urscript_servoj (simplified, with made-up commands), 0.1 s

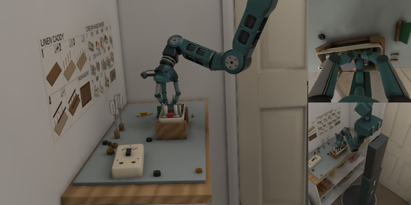R joints 28 17 93 44 -98 115, 475 -107 110, 1 10 -100, -64 -76 -8, 12, tips 0 -14 152, 11 6 152, -14 8 152. Torso joints 838. Base. Camera 309 1444 527, 13 -96 -25, -99 -12 -8
servoj([0.4842, 0.3015, 1.6192, 0.7759, -1.7123, 2.0056])
rq_move(235)
set_thumb([0.000, -0.014, 0.152])
set_index([0.011, 0.006, 0.152])
set_middle([-0.014, 0.008, 0.152])
set_torso([0.838])
set_base([0.000, 0.000, 0.0000])

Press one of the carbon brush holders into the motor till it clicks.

servoj([0.4853, 0.3093, 1.6698, 0.7831, -1.7548, 2.0465])
rq_move(228)
set_thumb([0.000, -0.018, 0.151])
set_index([0.015, 0.008, 0.152])
set_middle([-0.016, 0.009, 0.152])
set_base([0.000, 0.000, -0.0001])
